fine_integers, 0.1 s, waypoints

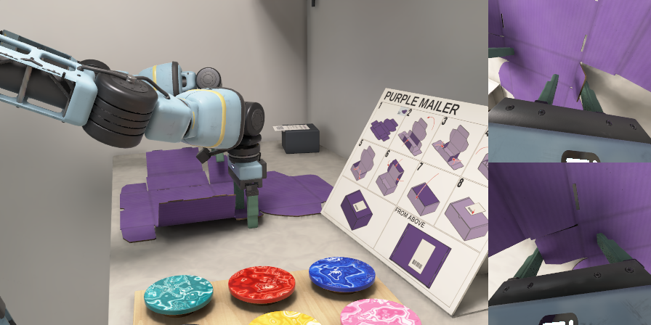R 573 -121 14, 0 3 -100, 10 100 3, 100. L 596 148 68, -4 -37 -93, 10 92 -37, 42. Base. Camera 242 -1061 397, 32 91 -26, 94 -34 -4
57302,-12075,1361,1501,31345,437,9974,59641,14792,6767,-1622,-30603,5871,4205,0,0,0

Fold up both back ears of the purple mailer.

57198,-12170,927,1493,31377,470,9990,59370,12367,6066,-1662,-30694,5728,4182,-14,-55,0
